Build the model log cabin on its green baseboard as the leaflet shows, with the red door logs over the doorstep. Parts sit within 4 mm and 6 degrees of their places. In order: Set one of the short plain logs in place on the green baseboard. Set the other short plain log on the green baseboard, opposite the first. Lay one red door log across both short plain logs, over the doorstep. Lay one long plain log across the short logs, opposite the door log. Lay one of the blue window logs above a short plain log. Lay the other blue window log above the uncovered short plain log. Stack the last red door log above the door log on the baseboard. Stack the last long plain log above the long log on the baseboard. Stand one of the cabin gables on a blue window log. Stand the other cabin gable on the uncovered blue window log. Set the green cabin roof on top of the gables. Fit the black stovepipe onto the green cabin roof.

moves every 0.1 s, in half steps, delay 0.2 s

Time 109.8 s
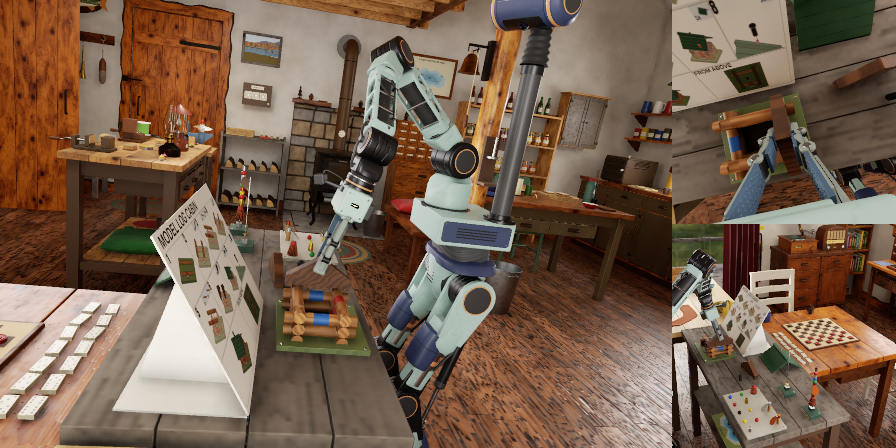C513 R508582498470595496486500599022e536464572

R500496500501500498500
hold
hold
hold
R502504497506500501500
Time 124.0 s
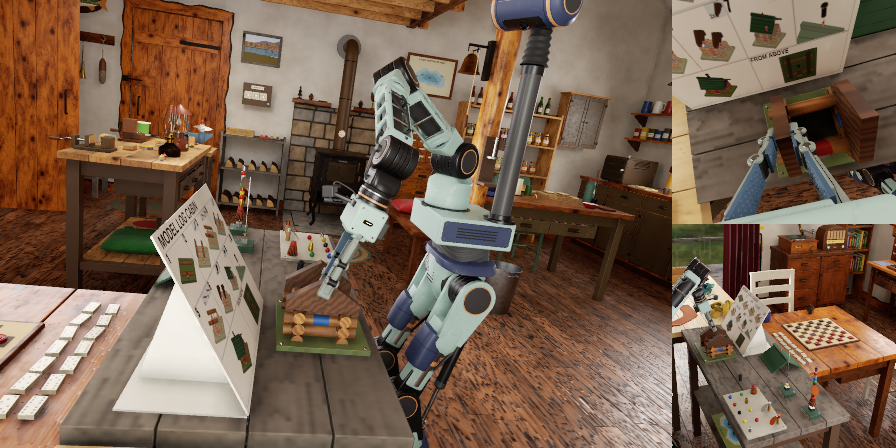C513 R512584467466594494487502599022e538479551

R500498500
hold
hold
hold
R500502500
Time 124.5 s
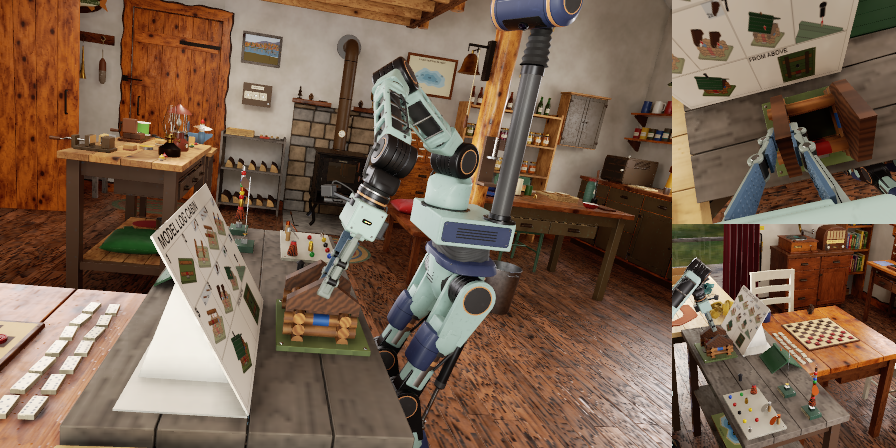C513 R512584468467594495487501599022e538479551

R500504500
R500506500
R500508500
hold
hold
hold
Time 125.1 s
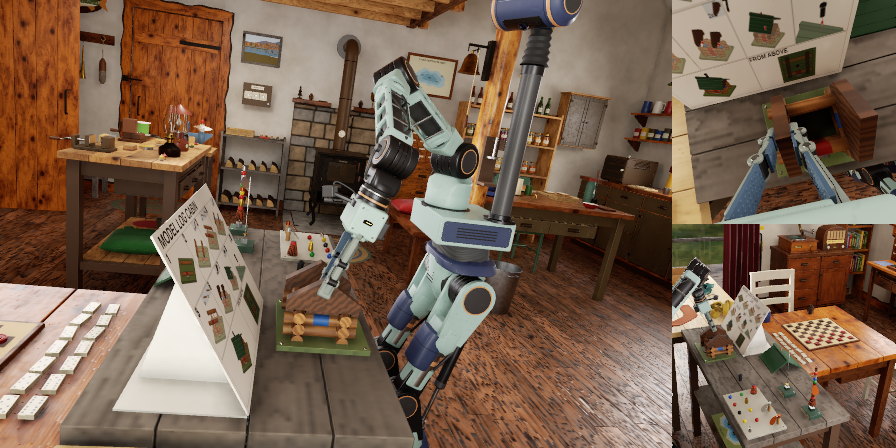C513 R512584468466594494487501599022e538479551

R498502503495500497500
R498498508489500496500
R497498510484502496500
R498500508485502498500
R500500507491500499500
R501500503498500499500
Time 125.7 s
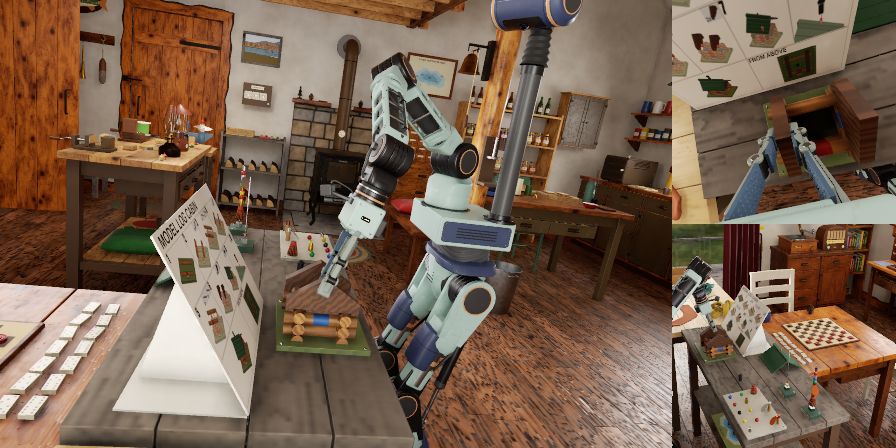C513 R512584469468594487488509599022e537475556

R500502500507502500500
R500504496511500502500
R502504492512500502500
R502502492511500502500
R501502494509498501500
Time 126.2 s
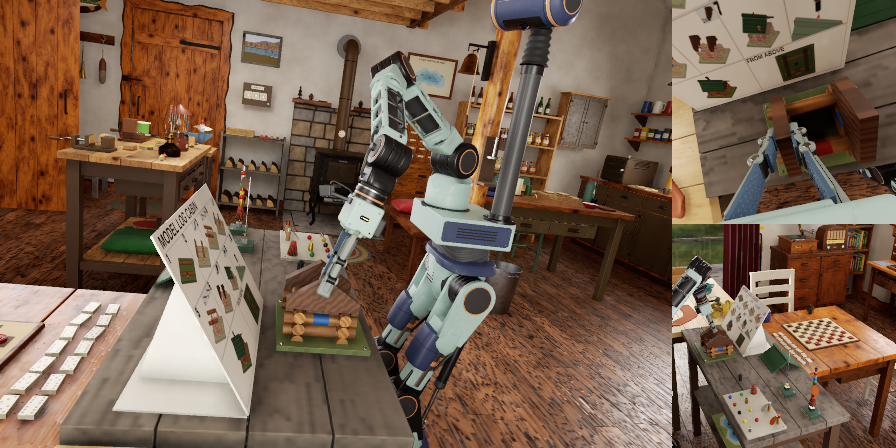C513 R512584470468594487488510599022e537475555

R500502496506498501500
hold
hold
hold
R500502500500500500516
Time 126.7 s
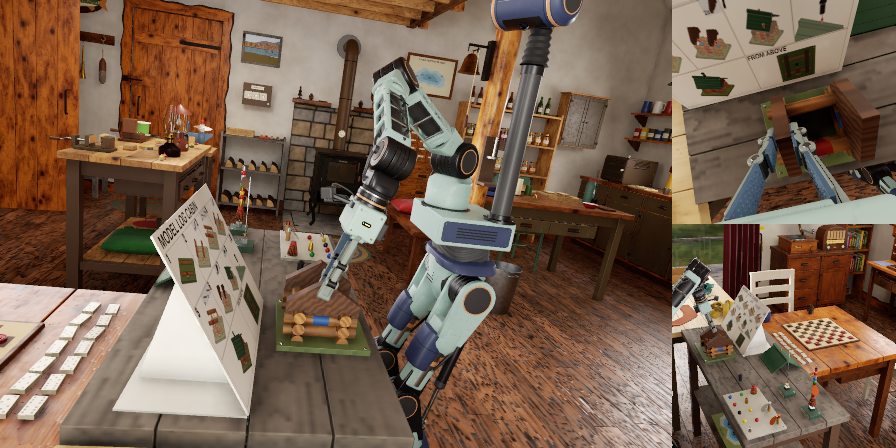C513 R512585468467594495487501599022e538479551

hold
hold
hold
hold
hold
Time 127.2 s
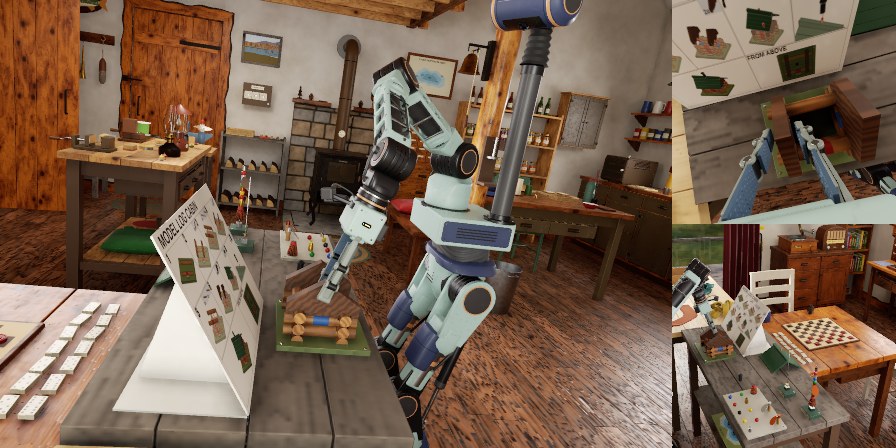C513 R512585468467594495487501599038e538479551

R500474500
R497448501500498500500
R488426509500494500500e499468530
R475418520502486501504e495462545
R453428538502472501500
R437450554501462498500
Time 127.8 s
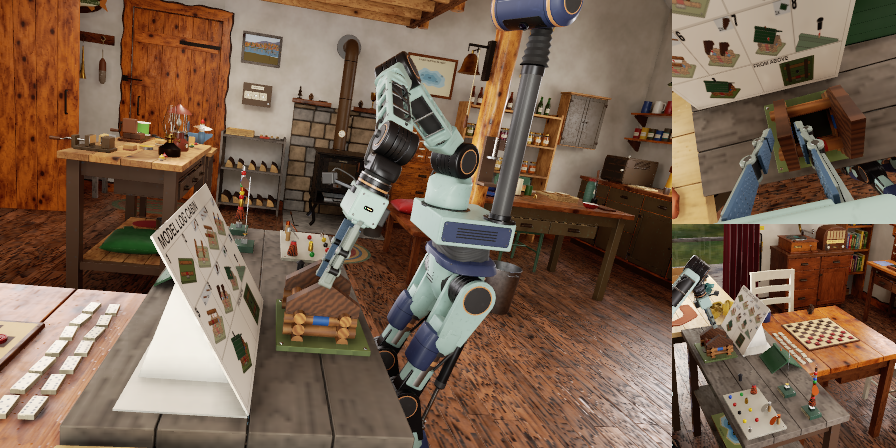C513 R511575469467594494485501599039e539474554

R424468565500456500500
R423482566500456500500
R423492566500456500500e460506590
R421498570500456500500e456518592
R423504574500456500500
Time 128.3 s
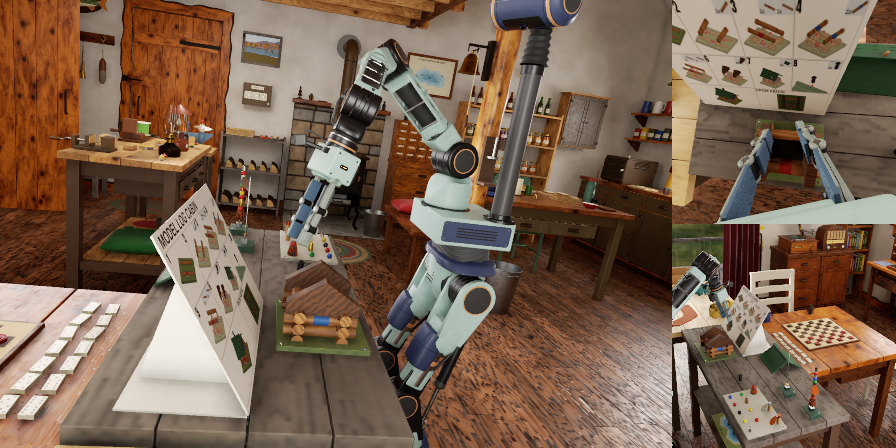C513 R493562483470594483452501588043e533466576

R428508574500454500500
R428516577500454500500
R429522575500456500500
R428524574500456500500e464564571
R430524570499454502500e465572561
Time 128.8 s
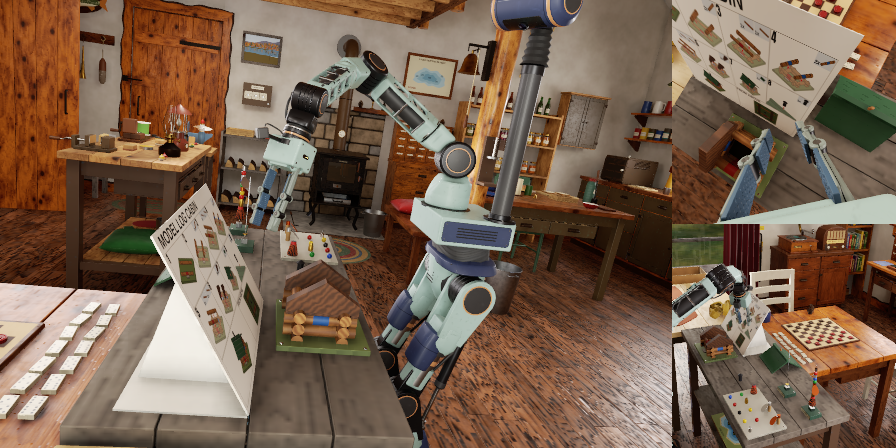C513 R473563503480594472420501560043e522473601

R425524570499454502500e470574548
R423522569499456502500e472574528
R423522566499456502500e474572508
R424526565501456503500e478570490
R425530563501464503500
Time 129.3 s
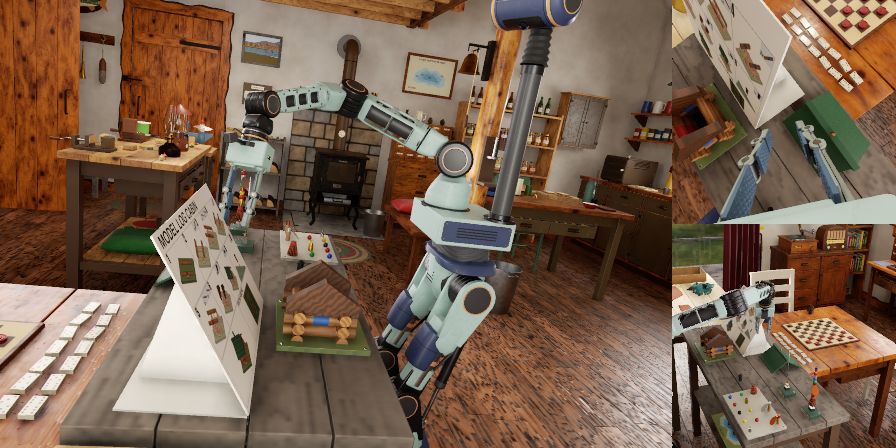C513 R454569521491593466403501526043e513493616

R431532555499474502500
R449532537501486503500
R468530519
R485518505
R495506501502500501500
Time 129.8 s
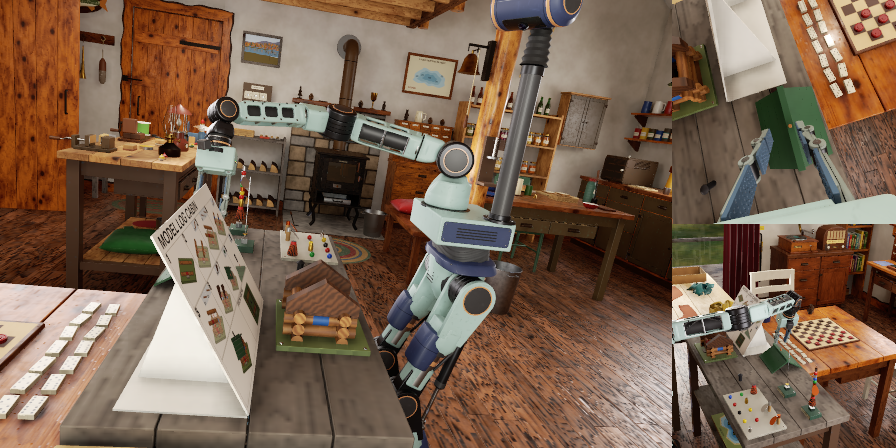C513 R433578539503593464400501493043e508510609

hold
hold
hold
hold
hold
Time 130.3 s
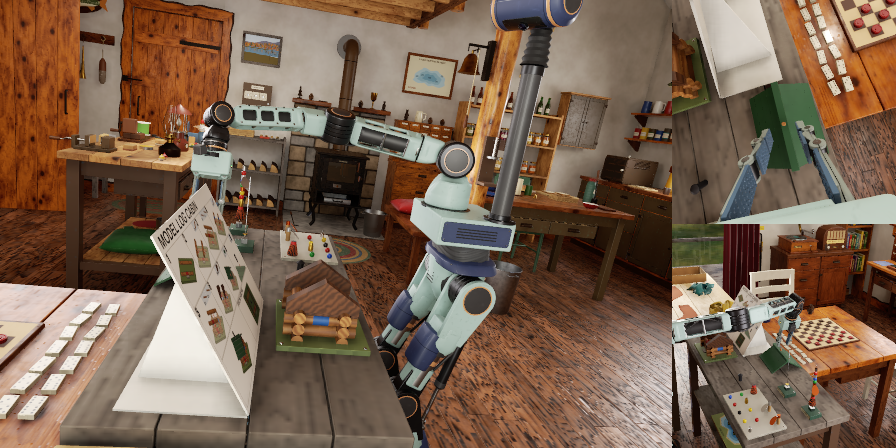C513 R432581540503594465400500493043e508512606

R500514496499500502500
R502532492
R502544488
R501546482
R500540484
R500532488
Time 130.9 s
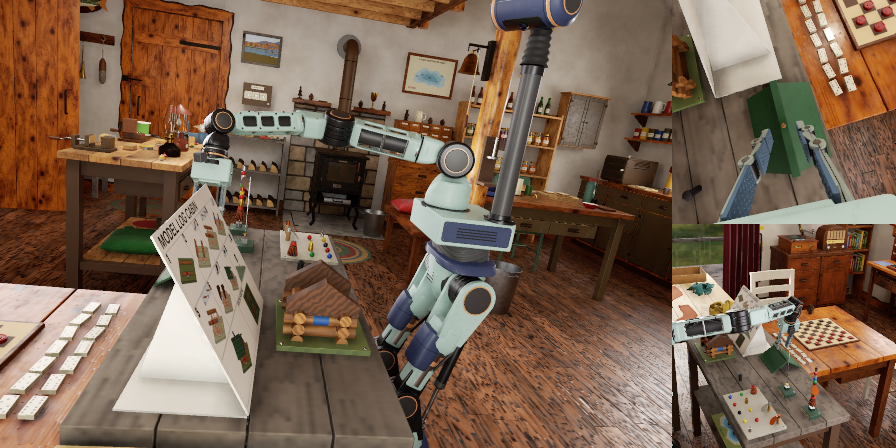C513 R432587538502593464400499493043e507514607

R501522491
R501516494
hold
R500502500
hold
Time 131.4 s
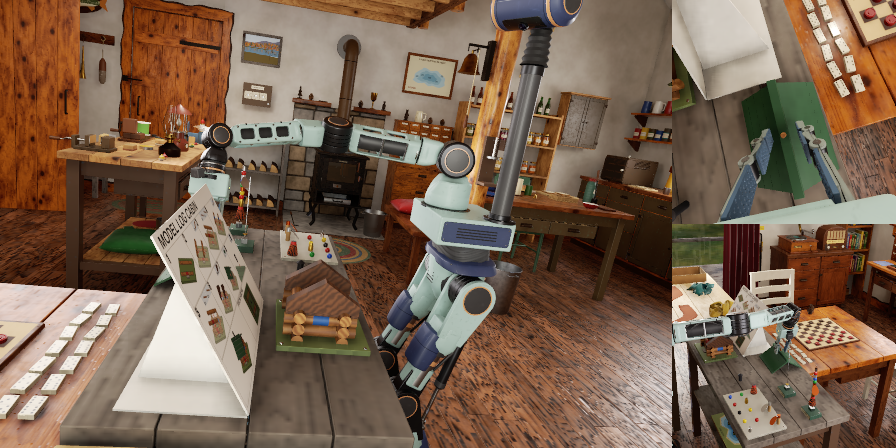C513 R432595535502593464400499493043e507518604

R500500500499500502460
R500500500499500502460
R500498500500500500460
R501500498500500500465
hold
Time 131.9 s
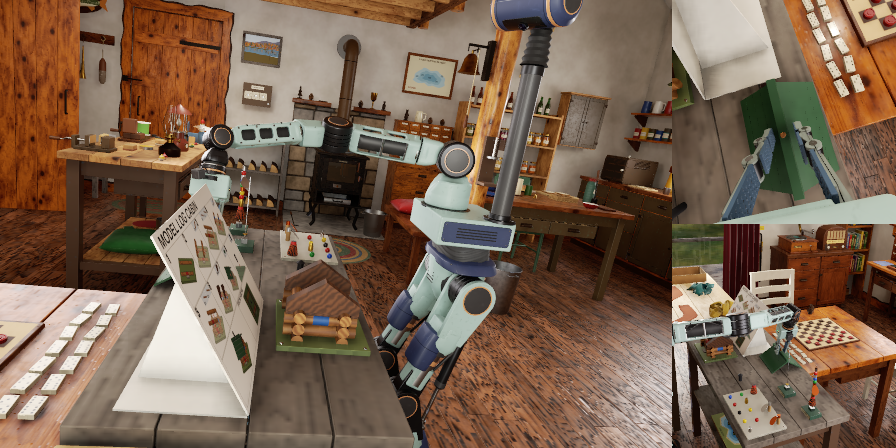C513 R432595535501593464400498493035e507518605

hold
hold
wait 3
R502476501
R506452501e502474513
R529430505e506454542
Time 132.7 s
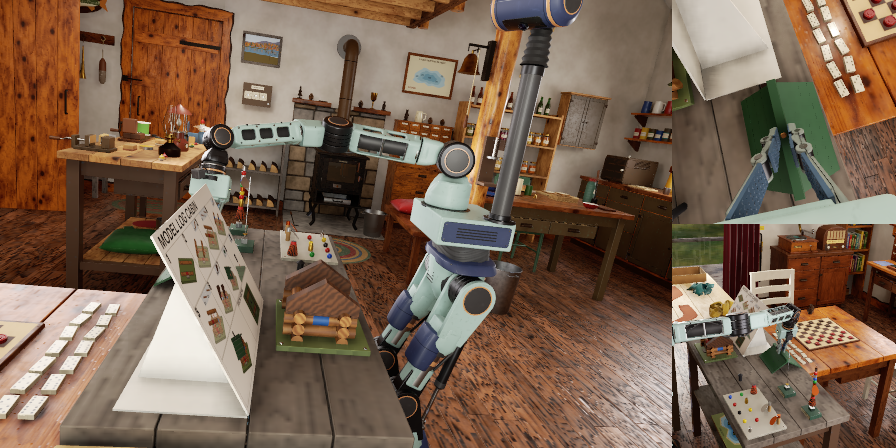C513 R432595535501593464400498493015e507518605

R554426510e513440570
R574428515500498500500e520434578
R587440513e526438575
R594448510e530442568
R596452509500498496500
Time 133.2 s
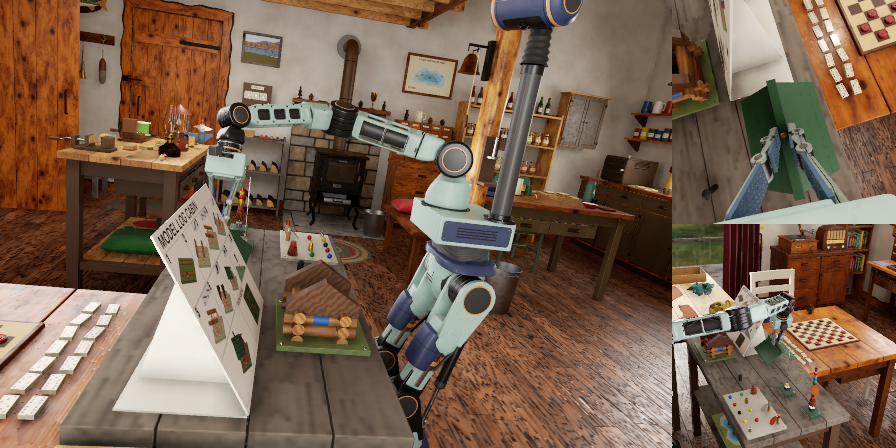C513 R443578537500593464400497493015e510504619

R595454506
R597458500501496498500
R596458490e534452529
R593458479e529458517
R578460457499498497500
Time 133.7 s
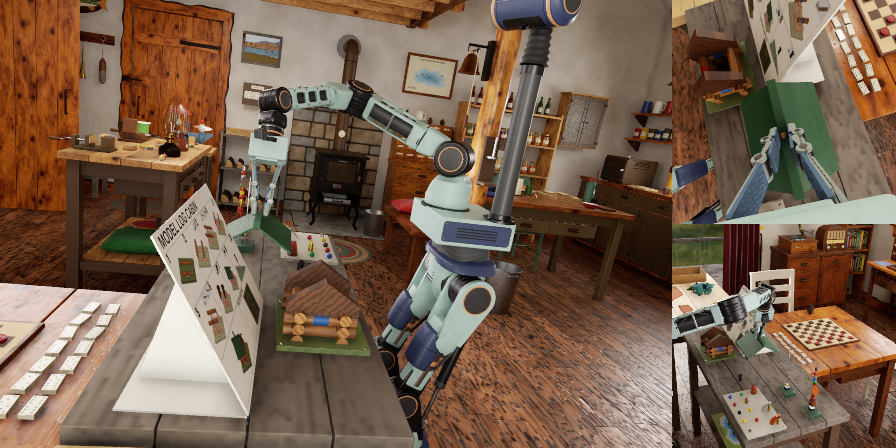C513 R468565539501593465400498491015e520488634

R558464432
R530472411
R507478400500498500500e472500420
R493484395500496500500
R488488396
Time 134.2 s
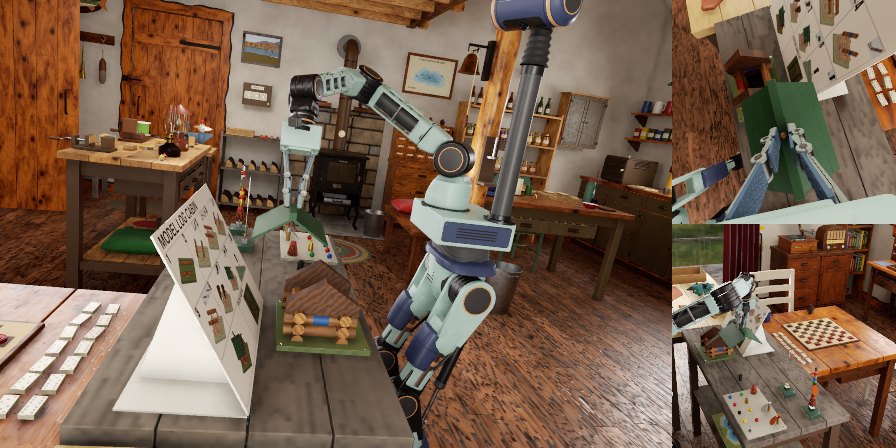C513 R486556527502593465401498490015e523478628

R489490395
R492490397496500502500
R496496399496498502500e491524412
R499504409e493528415
R500516436e497520441
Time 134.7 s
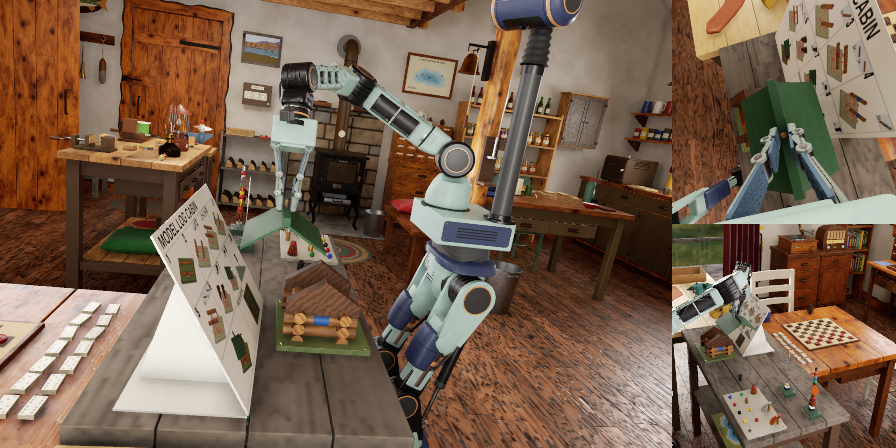C513 R485552495504594465401499488015e517481601

R500522463e497516468
R501516487
hold
hold
hold
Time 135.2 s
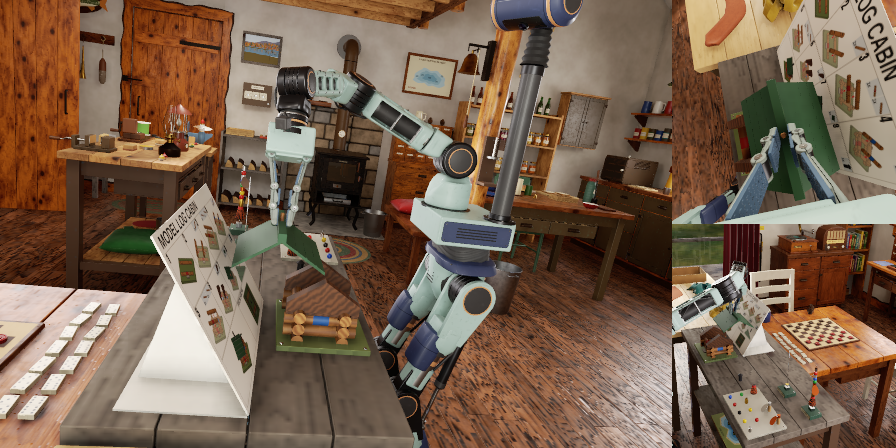C513 R485556480503593464401499487015e516487587

hold
R512506502
R528514504
R543522509
R556528511
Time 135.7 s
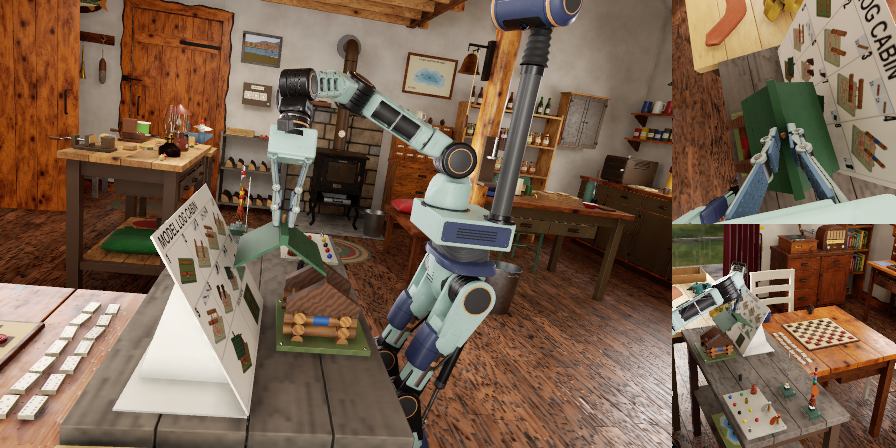C513 R487557480503593464401498487015e516487588

R559532510501502498500
R557534510e500494516
R551534508
R542532508
R534530506
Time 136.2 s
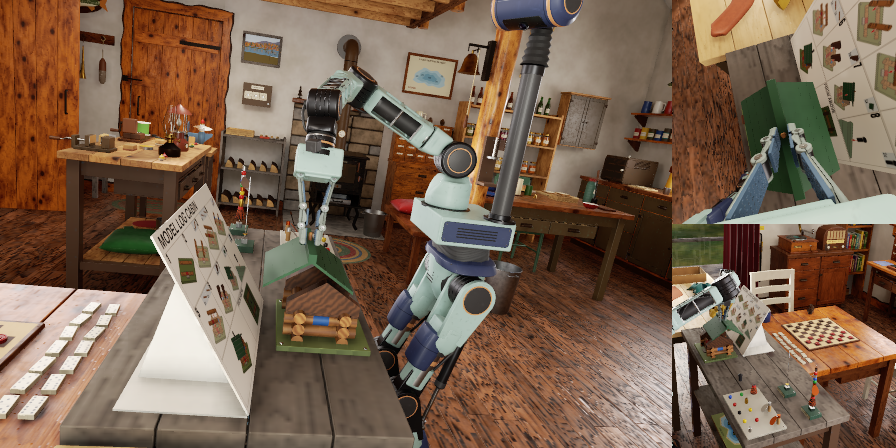C513 R500564483503593464401498488015e517483593

R525528505499500497500
R514526503
R506522501
R503518499
R500512500
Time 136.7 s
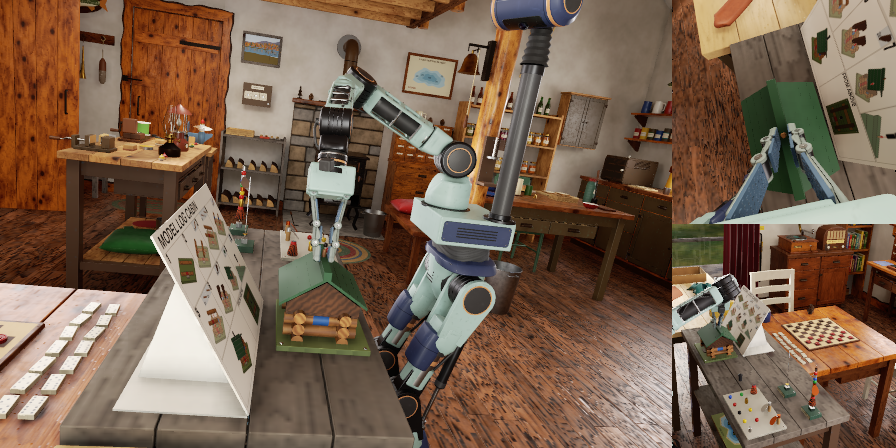C513 R509573484504593464401500488015e517483594

hold
R499504502
hold
hold
R500500500
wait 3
R498500499500500500516
hold
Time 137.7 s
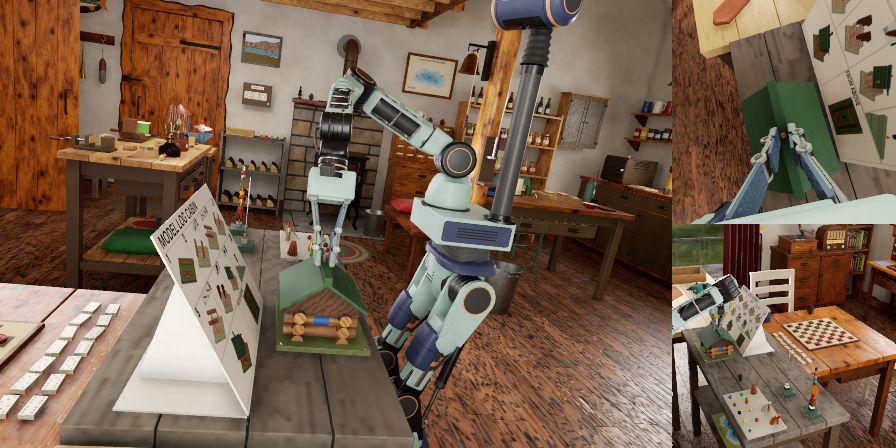C513 R509575484504593464401500488015e516484594

R500500500
hold
hold
hold
R499480502
R498462508
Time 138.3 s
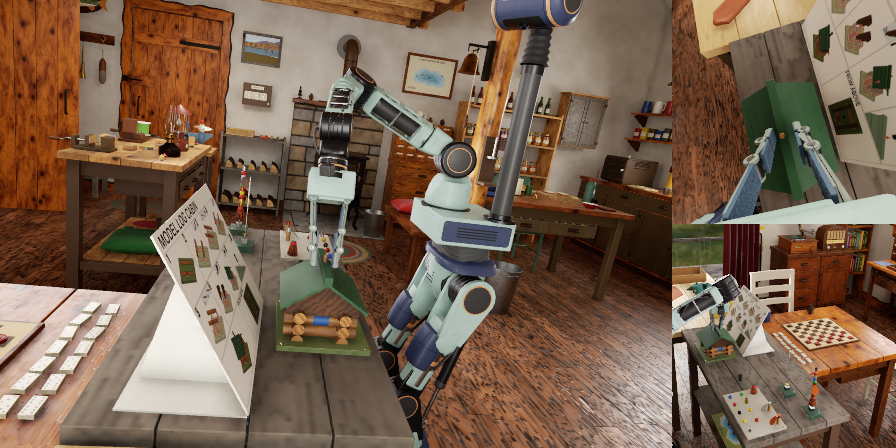C513 R509575484504593464401500488032e516484594

R494456534502502501500
R491462560502504501519
R489476584502506501500e514474577
R487492599503508499500
R484504604504508498500
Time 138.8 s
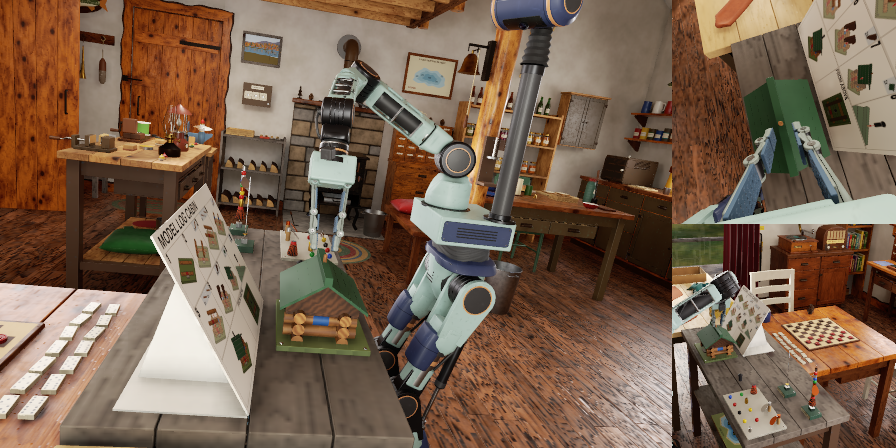C513 R508566491503593464401499490032e519478601

R484512604504508498500
R484520604503508499500e523492580
R483526601503510499500e522500575
R484534597504510500500e522502566
R484540597505508499500
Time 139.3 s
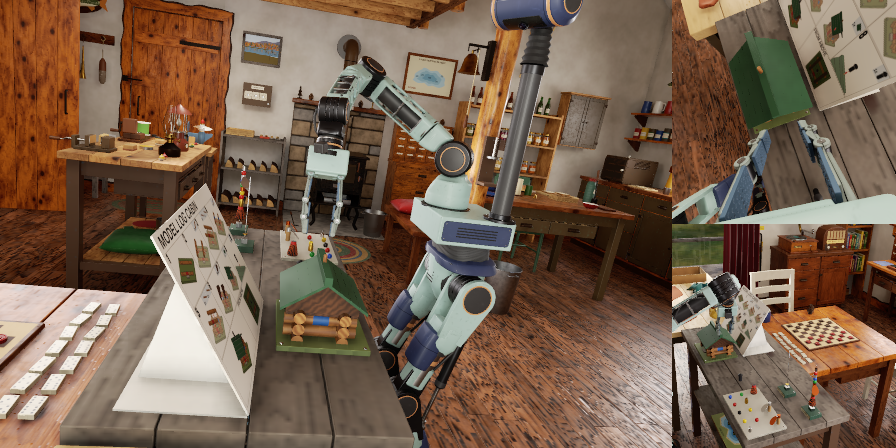C513 R504567516500594466400499497051e525473624

R483540594504508498500
R485540595503510499500
R485542595504510500500e528508555
R485544595504510500500e525514553
R484548588503508499500e520518546
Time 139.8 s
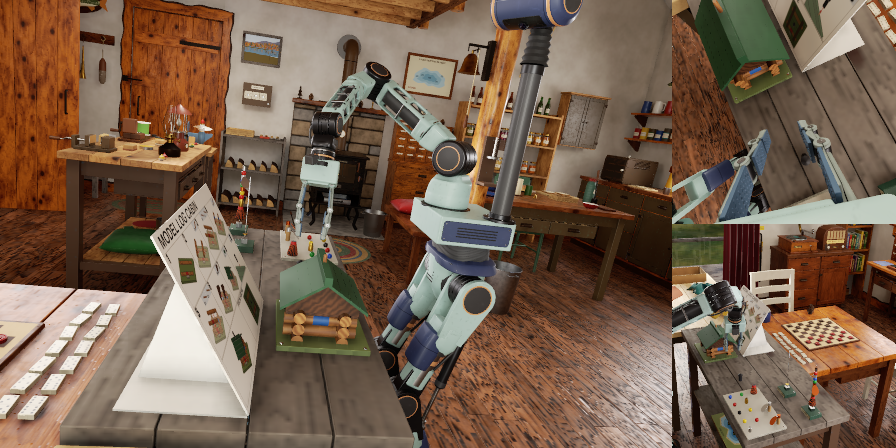C513 R499578546498595468400500506051e532474642

R487552575503508499500e512520535
R491550548
R494540519
R497524505
hold
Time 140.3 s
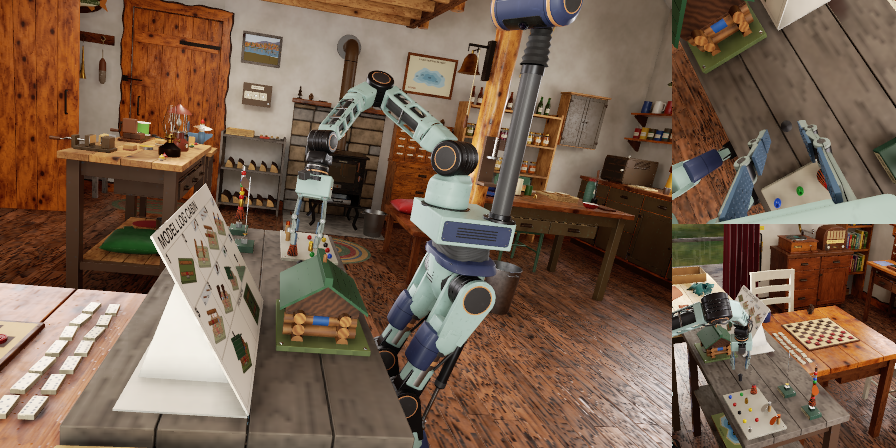C513 R495591567496595470401500514051e536479654

hold
hold
hold
R498520492502502501500
R496540484503502499500
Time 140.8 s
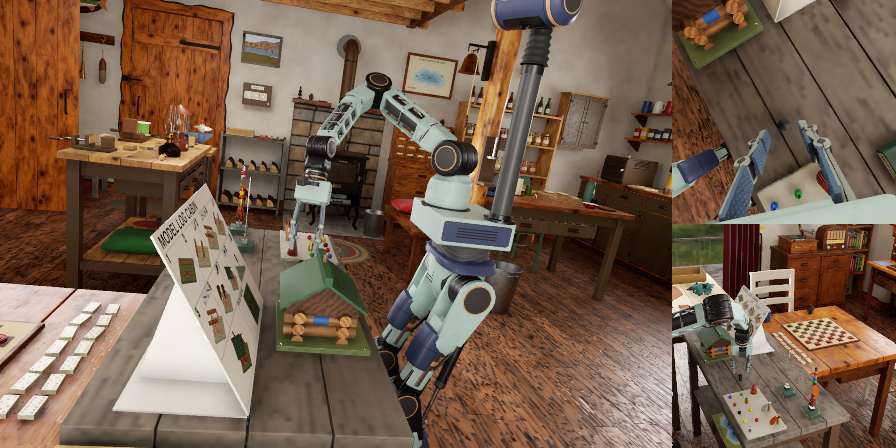C513 R494594568496596471401500514051e535480653

R497548482
R496544486e474526485
R500532493
R499520495
R499510497
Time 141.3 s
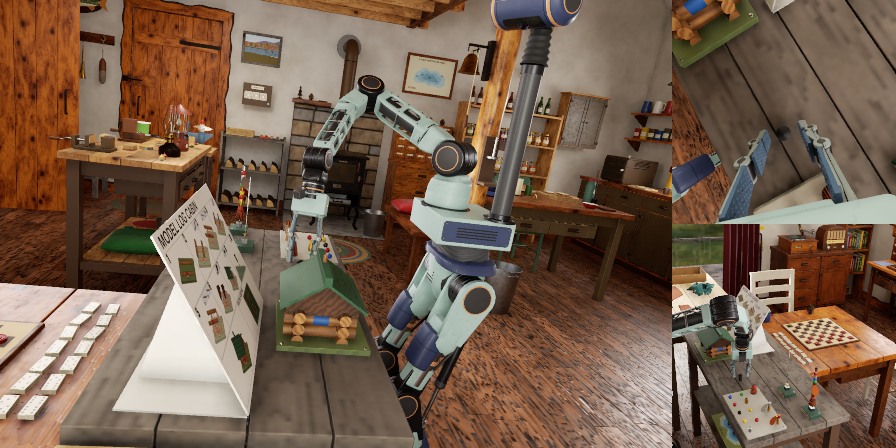C513 R494603564496596472401500514051e529485648

hold
hold
R500498500500500500460
R500500500500500500460
R500500500500500500460
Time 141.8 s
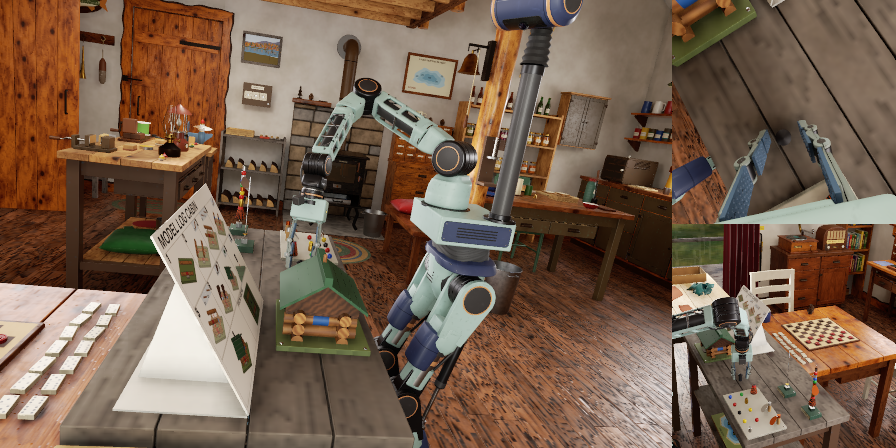C513 R494607563496596472401500514051e527486647

R500500500500500500460
hold
hold
hold
hold
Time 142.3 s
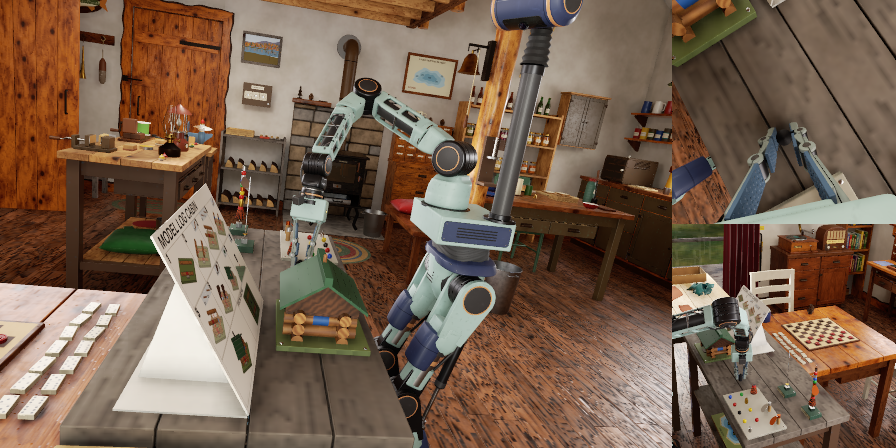C513 R494607563496596472401500514022e527486647

R500478496
R502452489
R507434467
R509430443e503468474
R511434425500500500500e495472460
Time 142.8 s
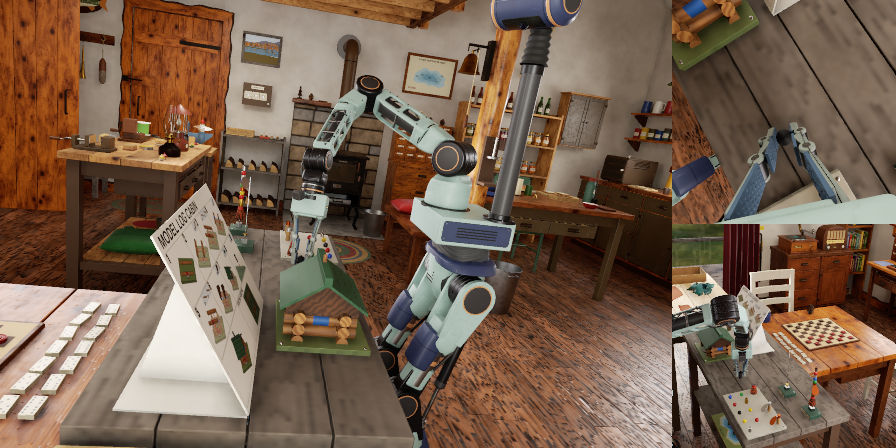C513 R494601562495596472401500514022e529483647

R512438419e491474451
R514440416e490474448
R515440418e492476449
R515438421e497476452
R515434421e499478453
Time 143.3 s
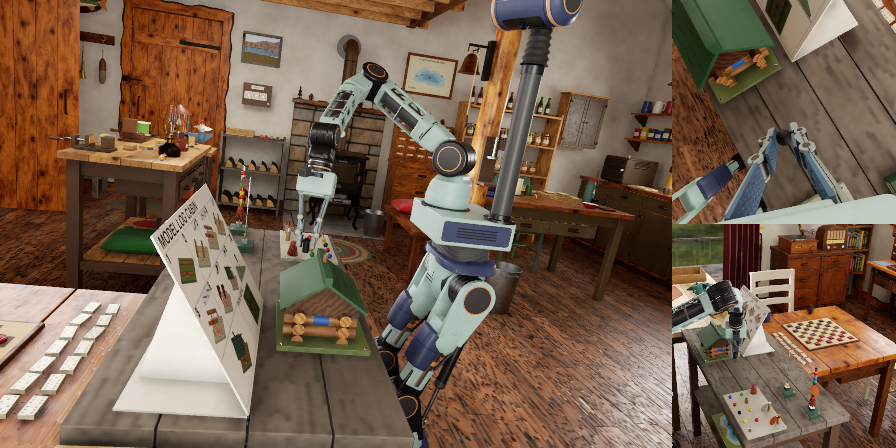C513 R496585545495596472401499515022e528474635

R516438419
R518444416
R518456409497500501500
R518466404e487500430
R519474403
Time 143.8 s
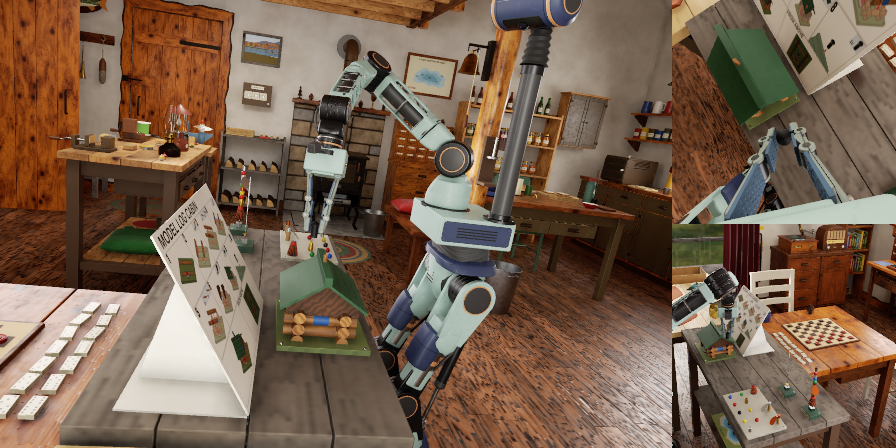C513 R502566520496596472401500515022e527468620

R518480400
R517488402
R516498412e492518426
R511510437
R506518462
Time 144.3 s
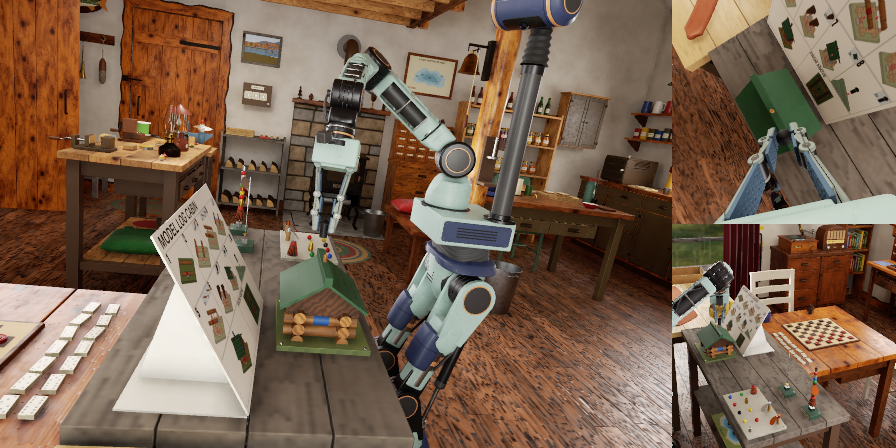C513 R507559496496596472401500515022e525469598

R503512483
R500504496
hold
hold
hold
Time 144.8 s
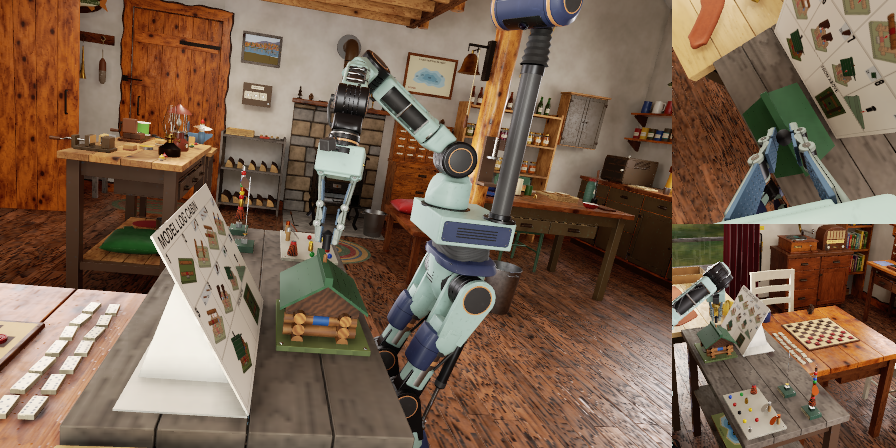C513 R509562483495596471401500515022e523473589

hold
R502504501500498500500
R502510501498498499500
R502512501
R500512500
R500512500
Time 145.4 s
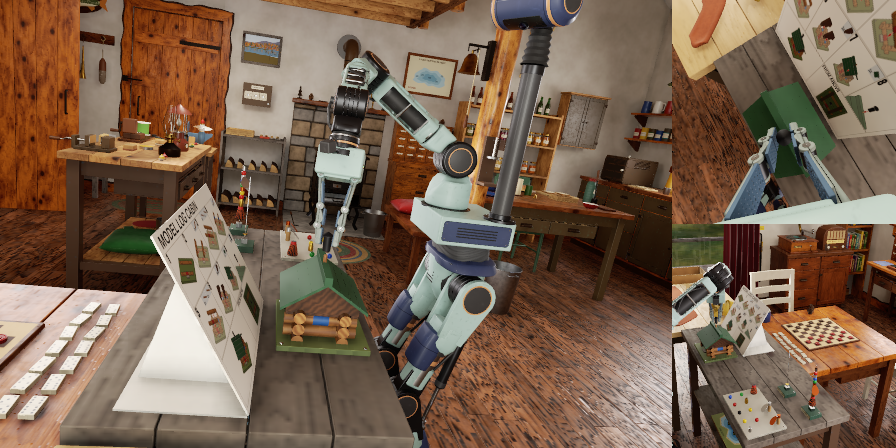C513 R509563484496595470401500514022e523473589

R500512500
R500512500
R502512501
R500510500
R500510500
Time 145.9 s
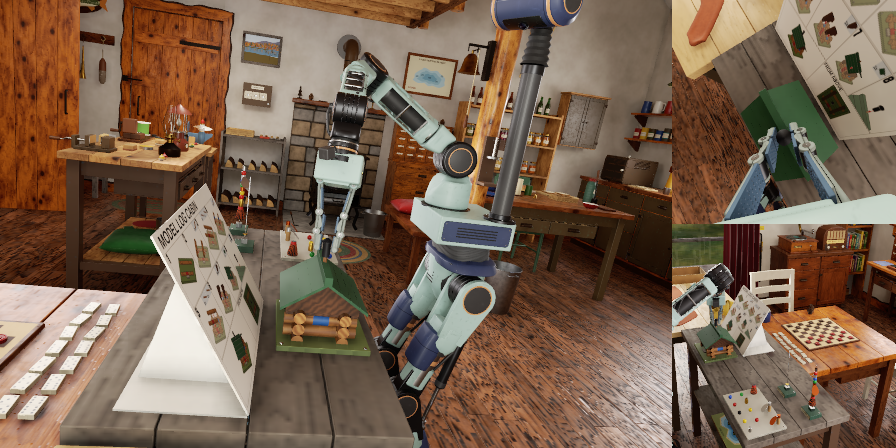C513 R509567483496595470401500514022e522474589

R500512500
R500508500
hold
R499502502
hold
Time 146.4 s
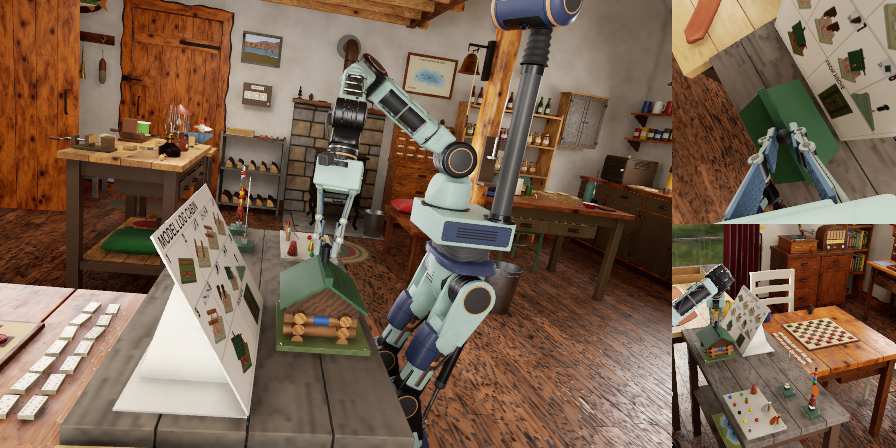C513 R509569483496595470401500514022e522475588

hold
R500502500500500500516
hold
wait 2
R500498500
hold
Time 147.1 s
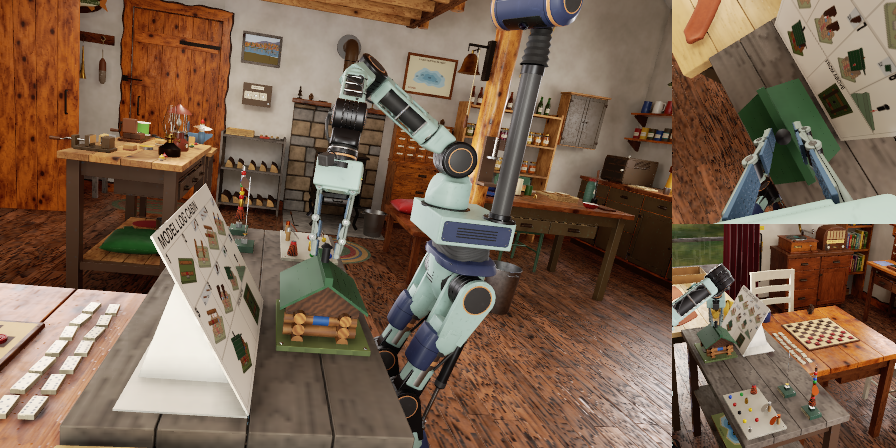C513 R509569484496595470401500514038e522475588

hold
hold
R500476500
R502450504e506486513
R513432517
R525428533501500498532
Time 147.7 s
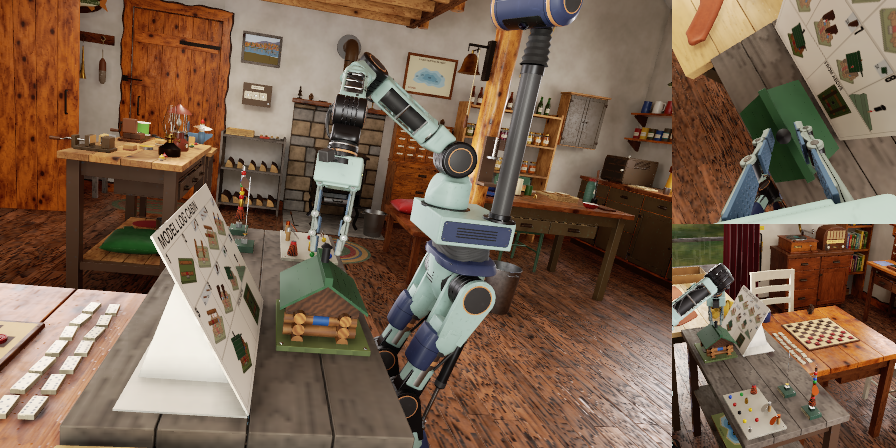C513 R509567484496595470401500514038e522474589

R538428550
R546438561
R543450557
R537462549e527472550
R526476536
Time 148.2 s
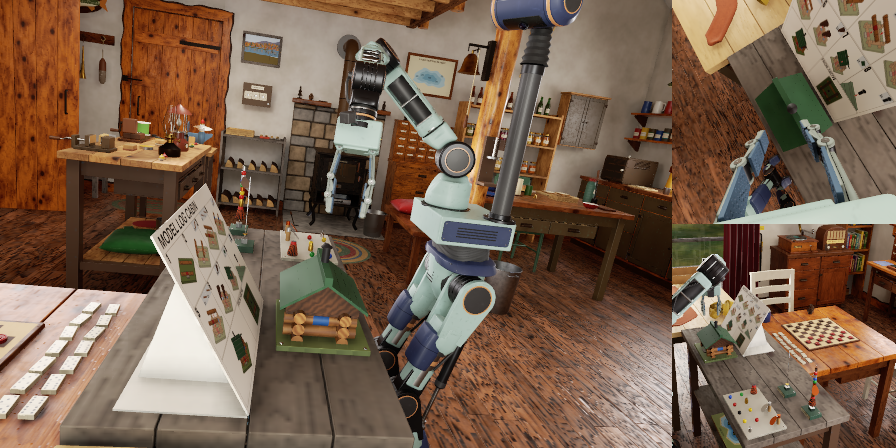C513 R517548494496595470401500514058e530462601

R517486523
R510494510
hold
hold
hold
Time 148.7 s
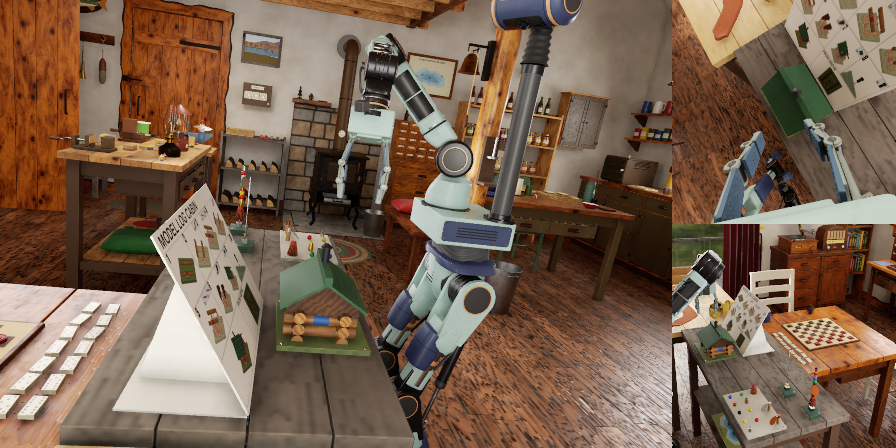C513 R524542503496595470401501514070e536457610

hold
hold
hold
hold
hold
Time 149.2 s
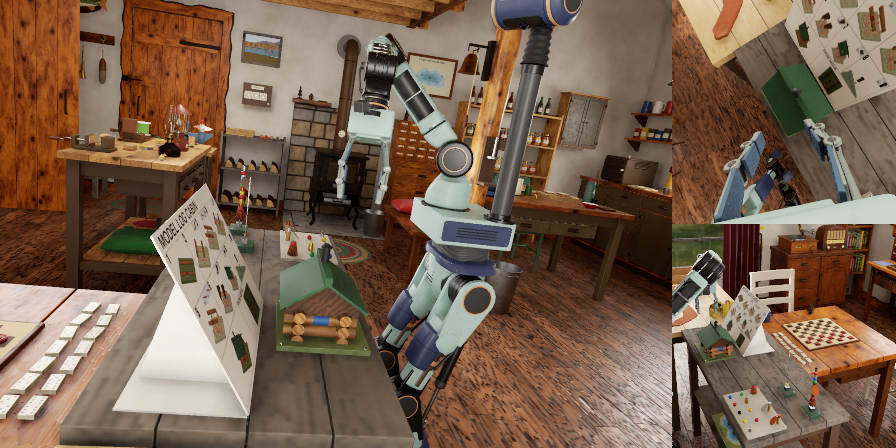C513 R524542503497595470401501514070e535457610

hold
hold
hold
hold
hold
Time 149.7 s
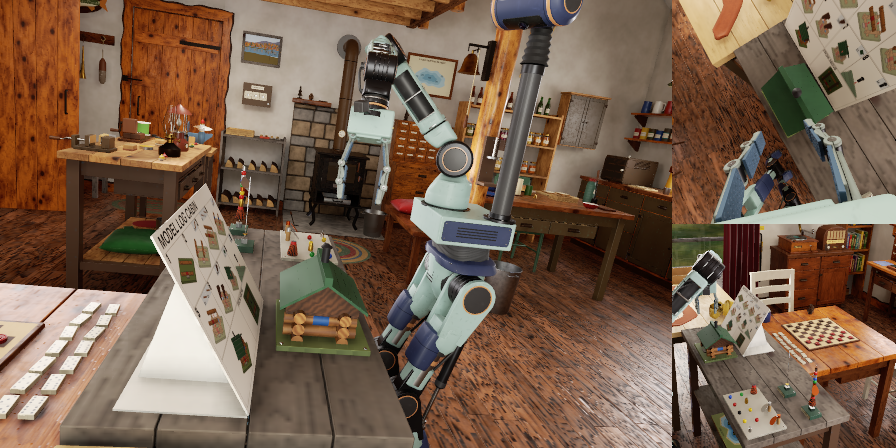C513 R524542503497595470401501514070e535457610

done
